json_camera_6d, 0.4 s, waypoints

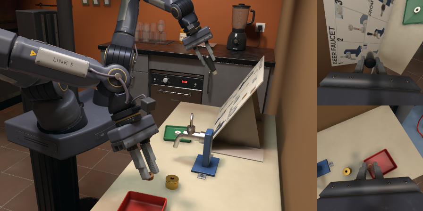R -21 152 663, 37 93 2, -63 26 -73, 21. L 198 -182 1146, 49 85 22, -85 40 33, 30. Base. Camera 491, 3 -93 -36
{"right": {"position": [-0.021, 0.152, 0.663], "rotation": [0.683, -0.262, -0.682, -0.629, 0.264, -0.731], "gripper": 0.021}, "left": {"position": [0.198, -0.182, 1.146], "rotation": [-0.193, 0.352, -0.916, -0.853, 0.402, 0.334], "gripper": 0.030}, "base": [0.000, 0.000, 0.000]}

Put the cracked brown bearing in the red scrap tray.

{"right": {"position": [-0.045, 0.209, 0.644], "rotation": [0.604, -0.257, -0.755, -0.722, 0.226, -0.654], "gripper": 0.012}, "left": {"position": [0.198, -0.182, 1.146], "rotation": [-0.192, 0.351, -0.916, -0.853, 0.403, 0.333], "gripper": 0.022}, "base": [0.000, 0.000, 0.000]}
